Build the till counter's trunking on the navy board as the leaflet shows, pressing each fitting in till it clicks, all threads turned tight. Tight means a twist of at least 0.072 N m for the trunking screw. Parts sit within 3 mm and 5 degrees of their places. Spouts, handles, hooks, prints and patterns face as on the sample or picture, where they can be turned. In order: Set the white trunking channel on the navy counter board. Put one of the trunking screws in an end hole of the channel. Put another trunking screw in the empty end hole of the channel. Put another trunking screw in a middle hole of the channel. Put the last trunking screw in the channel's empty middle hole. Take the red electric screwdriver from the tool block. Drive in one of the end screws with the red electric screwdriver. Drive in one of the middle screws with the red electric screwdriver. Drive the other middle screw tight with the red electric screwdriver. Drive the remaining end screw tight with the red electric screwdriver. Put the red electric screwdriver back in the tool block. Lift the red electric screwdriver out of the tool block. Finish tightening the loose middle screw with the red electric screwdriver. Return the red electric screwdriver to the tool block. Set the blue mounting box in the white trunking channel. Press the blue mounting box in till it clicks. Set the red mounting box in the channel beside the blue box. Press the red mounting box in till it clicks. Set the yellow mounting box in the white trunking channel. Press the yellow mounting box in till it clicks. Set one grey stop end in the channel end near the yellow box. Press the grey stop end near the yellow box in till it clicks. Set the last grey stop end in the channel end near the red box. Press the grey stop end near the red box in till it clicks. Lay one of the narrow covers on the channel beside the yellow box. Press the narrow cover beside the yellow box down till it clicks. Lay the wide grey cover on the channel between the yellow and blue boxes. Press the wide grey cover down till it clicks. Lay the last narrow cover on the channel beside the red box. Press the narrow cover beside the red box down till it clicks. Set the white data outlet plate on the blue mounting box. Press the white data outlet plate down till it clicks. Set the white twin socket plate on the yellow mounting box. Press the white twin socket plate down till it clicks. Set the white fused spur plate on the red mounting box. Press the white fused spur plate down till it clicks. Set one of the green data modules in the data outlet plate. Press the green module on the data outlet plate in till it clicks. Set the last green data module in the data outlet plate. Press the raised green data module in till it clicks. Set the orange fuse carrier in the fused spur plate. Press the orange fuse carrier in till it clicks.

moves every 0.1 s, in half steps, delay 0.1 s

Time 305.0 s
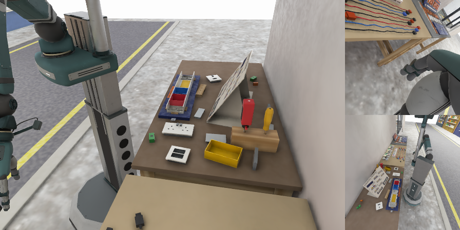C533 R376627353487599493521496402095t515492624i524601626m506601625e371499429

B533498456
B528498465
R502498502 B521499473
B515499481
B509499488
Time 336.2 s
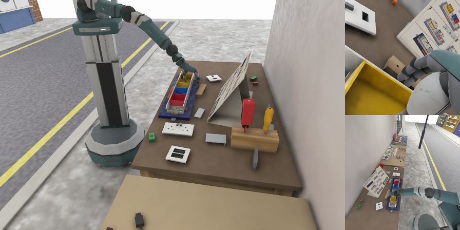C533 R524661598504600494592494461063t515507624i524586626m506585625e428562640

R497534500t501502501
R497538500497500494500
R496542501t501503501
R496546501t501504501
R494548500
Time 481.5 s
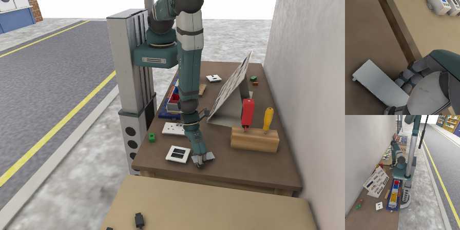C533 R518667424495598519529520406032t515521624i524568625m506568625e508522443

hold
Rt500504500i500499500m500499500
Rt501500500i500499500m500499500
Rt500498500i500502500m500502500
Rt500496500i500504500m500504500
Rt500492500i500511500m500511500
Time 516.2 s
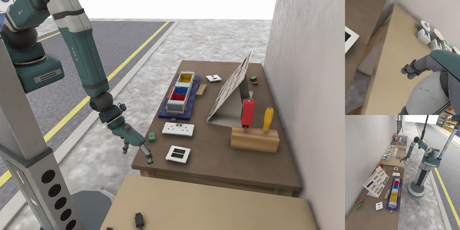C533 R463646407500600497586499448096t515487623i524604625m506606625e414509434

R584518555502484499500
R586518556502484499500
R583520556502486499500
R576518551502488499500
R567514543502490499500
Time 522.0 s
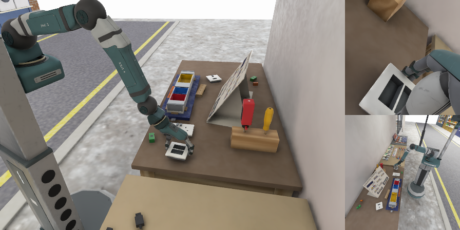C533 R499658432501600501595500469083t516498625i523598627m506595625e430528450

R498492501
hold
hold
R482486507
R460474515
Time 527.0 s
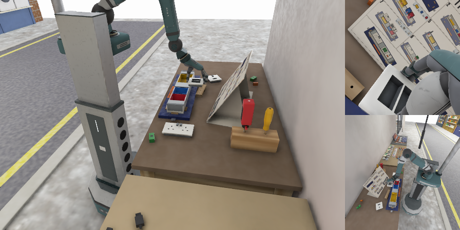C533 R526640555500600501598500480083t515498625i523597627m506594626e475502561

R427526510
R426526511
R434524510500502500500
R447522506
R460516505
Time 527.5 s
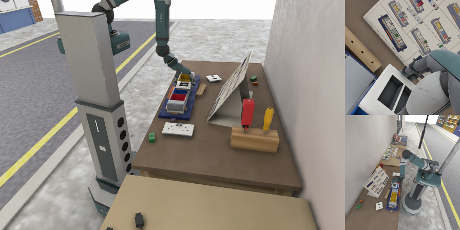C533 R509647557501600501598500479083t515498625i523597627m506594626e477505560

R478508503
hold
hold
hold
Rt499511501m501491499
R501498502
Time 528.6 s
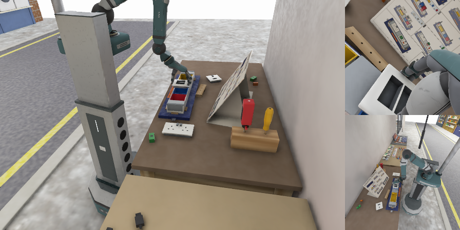C533 R506643562501600501598499482083t515498625i524597627m507594625e476504562

R505472526
R503484515500498500500
R501494504500498500500
R501498502
hold
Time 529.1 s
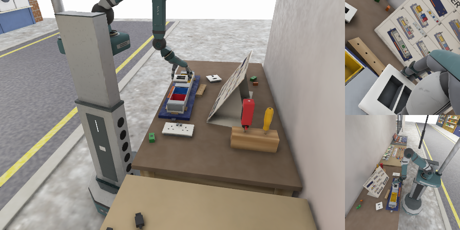C533 R507639566501600502599499485083t515498625i524597627m507594625e473498566

hold
hold
B498500495
B494500482
R499500498 B489500467
B486500461
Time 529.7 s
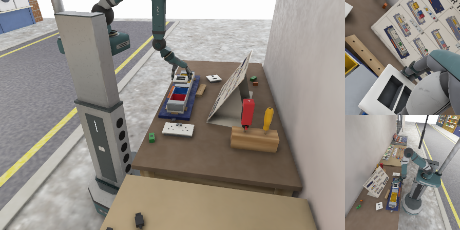C533 R506639561501600502598499482083t515498625i524597627m507594625e473498563

B489500468
hold
hold
hold
hold
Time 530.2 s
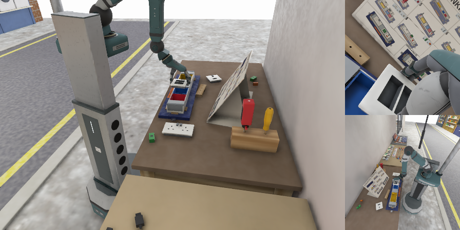C533 R504639550501600502597499475083t515498625i524597627m507594625e471499553

hold
Rt501512501m499491499
hold
hold
hold
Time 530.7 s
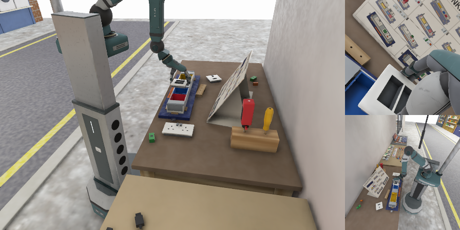C533 R504639550501600502597499475083t516498625i523597627m506594625e471498554

R502510509500498500500
R502522519502496499500
R505530525502496499500
R504534527503496500500
R504530527503496500500t499512501m501491500
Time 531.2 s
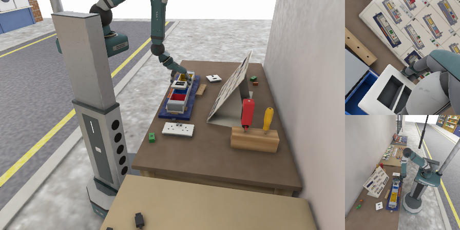C533 R505644554502600503597499478083t516498625i523597627m506594625e474503555

R504524520502496499500
R503514513
hold
hold
hold
hold
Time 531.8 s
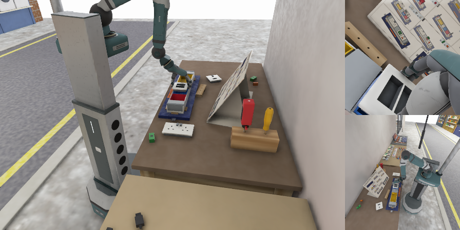C533 R506648558502600504598499480083t516498625i523597627m506594625e478508558

hold
R500502500
R498506501
R498508501
R500510500
R500510500
R500508500
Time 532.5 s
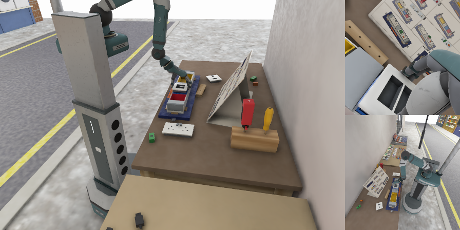C533 R506650558502600504598499480083t516498625i523597627m506594625e479510558

R500508500
R500508500
hold
hold
R500500500
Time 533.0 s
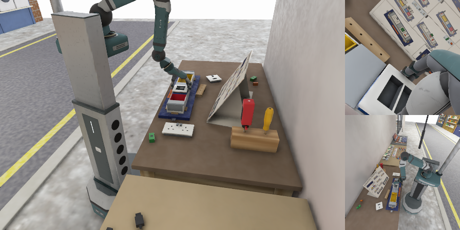C533 R506652558502600504598499480083t516498625i523597627m506594625e480512557

hold
hold
R500500500t498511501
R500502500
hold
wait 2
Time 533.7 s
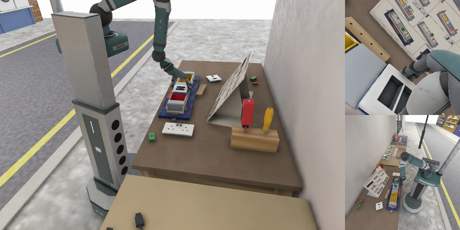C533 R506653558502600504598499480083t515498625i523597627m506594625e480513557

Rt500506501i500499500m500495500
Rt501500500i500501500m500499500
Rt500498500i500502500m500502500
R498500501t500497500m500504500
Rm500503500
Rt500498500m500504500
Rt500498500m500504500
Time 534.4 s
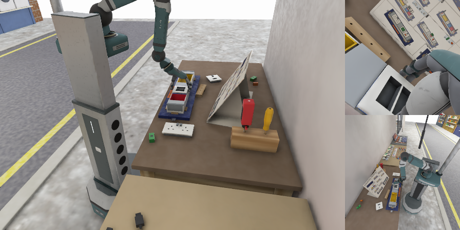C533 R506653558502600504598499480090t515494624i524599626m506598625e480513557

Ri500501500
Ri500502499m500502500
Ri500502499
hold
hold
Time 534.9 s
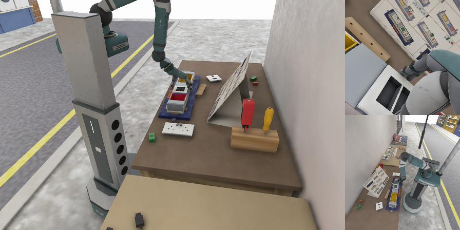C533 R506653558502600504598499480093t515492624i523598627m507602626e480513557

R500490500i500505499
R500480500t500506500i500501498m500495500
R500476500t500512500i500494499m500489500
R502478499500498500500t500511500i500491499m500489500
R512488498497498500500t500510500i501489500m500489500
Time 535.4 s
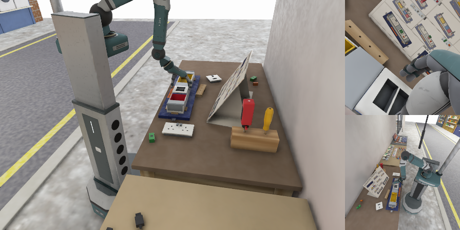C533 R506649558502600504598499480083t515498625i523596626m507596626e479509558

R519496498498496501500t500502500i500499500m500498500
R526500497498496501500t500507500i500497500m500496499
R526500497498496501500t500501500i500499500m500499500
R526502497498496501500t500505500i500496500m500496500
R525502495498496501500t500500499i500499500m500499500
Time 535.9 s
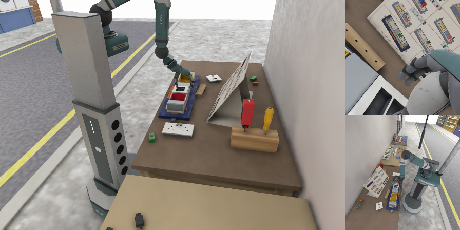C533 R511648557501600502598499483064t515509625i524588625m506587625e478507558

R520506496t500506500i500497500m500497500
R513512497499498498500t500498500i500499500m500501500
R507514499t500498500m500501500
R500514500500500500500m500501500
R500514500
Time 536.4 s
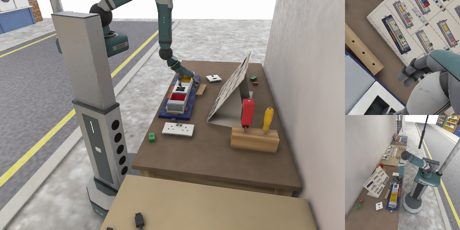C533 R515650557501600501599499485061t515510625i524585626m506585625e479510558

R497520500
R497524500t500499500
R497528500
Rt500499501
hold
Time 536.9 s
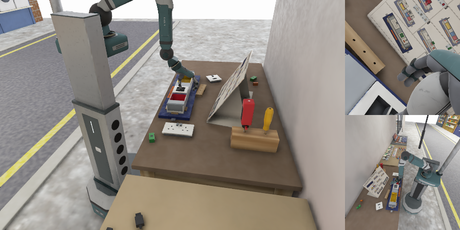C533 R516651557499600501599501485062t515508623i524585626m506586625e479510558

hold
R496504501
R496482501t501493501i500506500m500505500
R497460500t501478498i500517500m500517500
R497450500t500480498i500519499m500520500
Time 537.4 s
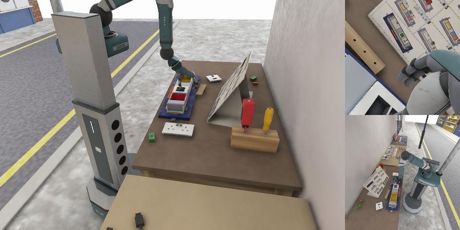C533 R515650557499600501599501485065t515507625i524587626m506587625e478509558

R497466500t500487498
hold
hold
hold
hold
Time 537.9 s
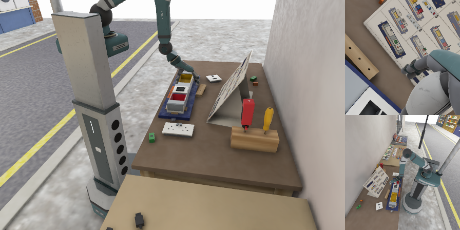C533 R515643557501600501599499485096t515488623i524604625m507606625e475503558

hold
hold
B502500500
B511500500
B526500500
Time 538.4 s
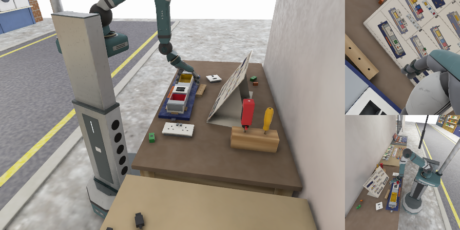C533 R515643557501600501599499485096t515488623i524604625m507606625e475503559

B540500503
R505502506 B547501505
B545501504
B536501502
B519500501
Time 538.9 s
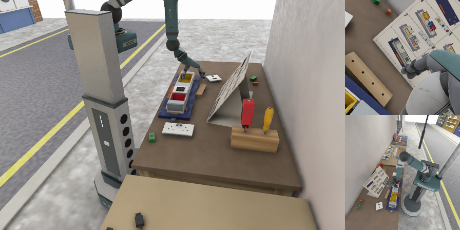C533 R527643575501600500599499484096t515488623i524604625m507606625e488503578

hold
hold
hold
hold
hold
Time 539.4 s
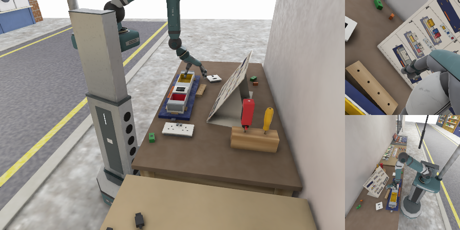C533 R528643577501600501599499485096t515488623i524604625m507606625e488503579

hold
hold
hold
hold
hold
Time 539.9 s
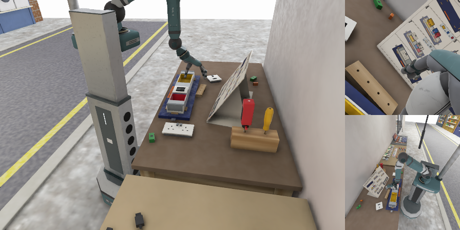C533 R528643577501600501599499485096t515488623i524604625m507606625e488503579

hold
hold
hold
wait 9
B501500498
B504500491
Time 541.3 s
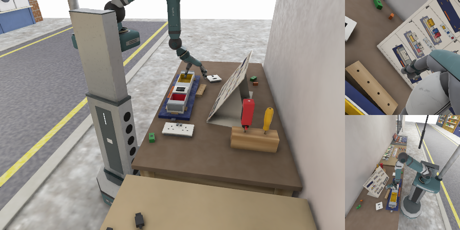C533 R528643577501600501599499485096t515488623i524604625m507606625e488503579

B507500482
B511500473
B515500465
R501500499 B519499457
B522499450
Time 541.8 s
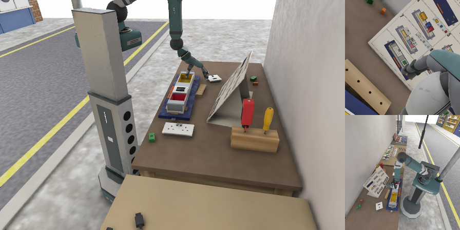C533 R531643572501600501597499477096t515488623i524604625m507606625e491503577

B524499443
R500500500 B526499438
R498500499 B529498431
B532498426
B533498423
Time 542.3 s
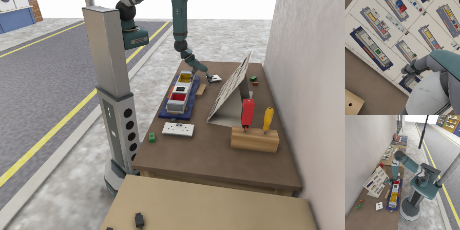C533 R535643555501600500590499456096t515488623i524604625m507606625e497503569

B534497421
B535497417
B535497418
B535497419
B534497420
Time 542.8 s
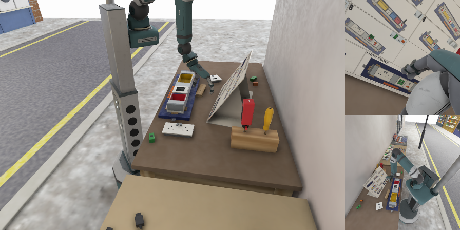C533 R535643533501600500572499431096t515488623i524604625m507606625e503503558

R498500498 B533497421
B532497424
B531497429
B528498435
B525498441
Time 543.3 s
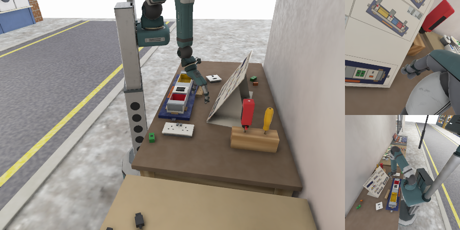C533 R528643512501600500549499413096t515488623i524604625m507606625e505503545

B523498446
B521498452
R502500502 B517499461
B513499469
B509499476
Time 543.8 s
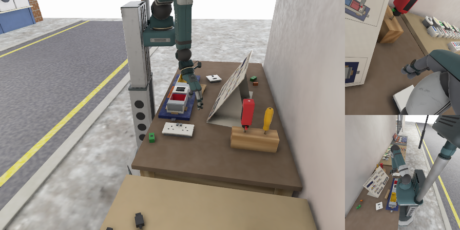C533 R522643500501600500532499405096t515488623i524604625m507606625e505503536

B506499483
R500500500
hold
hold
hold
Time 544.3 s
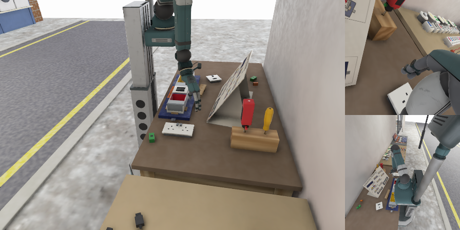C533 R520643497501600499527499404096t515488623i524604625m507606625e505503534

hold
hold
hold
B500500500
hold
hold
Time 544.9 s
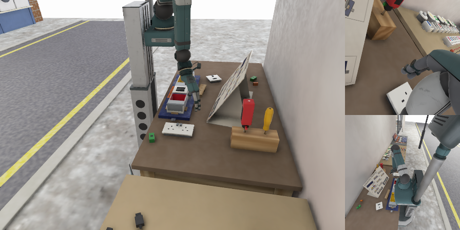C533 R519643497501600499527499404096t515488623i524604625m507606625e504503534

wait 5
R490504492499506498500
R477510483501514496500
R464516474502520493500
R456520468502526491500
R449522464499530490500
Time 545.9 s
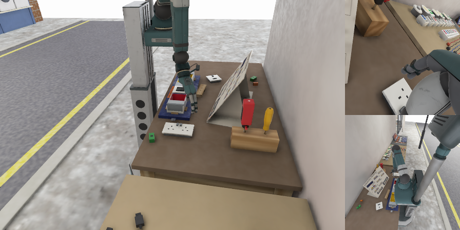C533 R515645494504600500518499402096t515488623i524604625m507606625e501505532

R445522463499530488500
R445524463499530488500
R445524463501530489500
R449520464499526490500
R454518469500524492500
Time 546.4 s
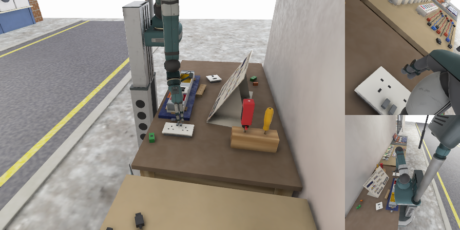C533 R502651484515599498491499400096t515488623i524604625m507606625e492512526

R463514477498518492500
R471510483498514494500
R483506490
hold
hold
